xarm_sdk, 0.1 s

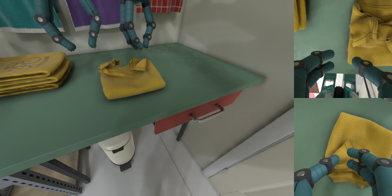R 505 -90 969, -21 -6 -98, -49 87 5, 12, tips 0 -15 145, 12 15 146, -12 14 147. L 486 63 984, -21 -3 -98, 14 -99 0, 29, tips 0 24 145, 12 -23 146, -12 -23 146. Base. Head -15 42. Camera 189 -22 1044, 72 -19 -67, -26 -97 0
right.set_servo_cartesian([505.4, -90.2, 969.1, 176.9, -11.9, -150.0])
right.set_gripper_position(81)
right.move_thumb(0.0, -14.6, 145.3)
right.move_index(11.5, 14.8, 146.4)
right.move_middle(-11.5, 14.0, 146.7)
left.set_servo_cartesian([486.3, 62.6, 983.9, 179.9, 12.5, 7.9])
left.set_gripper_position(199)
left.move_thumb(0.0, 23.9, 145.3)
left.move_index(11.5, -22.7, 146.3)
left.move_middle(-11.5, -22.6, 146.4)
base.move(0.0, 0.0, 0.0)
head.move(-15.0, 42.0)

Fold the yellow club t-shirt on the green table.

right.set_servo_cartesian([498.5, -86.1, 970.0, 176.0, -9.4, -141.8])
right.set_gripper_position(29)
right.move_thumb(0.0, -11.2, 145.3)
right.move_index(11.5, 9.8, 146.4)
right.move_middle(-11.5, 10.5, 146.7)
left.set_servo_cartesian([477.5, 78.6, 989.8, 180.0, 10.3, 7.9])
left.set_gripper_position(200)
left.move_thumb(0.0, 24.6, 145.4)
left.move_index(11.5, -22.6, 146.2)
left.move_middle(-11.5, -22.7, 146.3)
base.move(0.2, -0.1, 0.0)
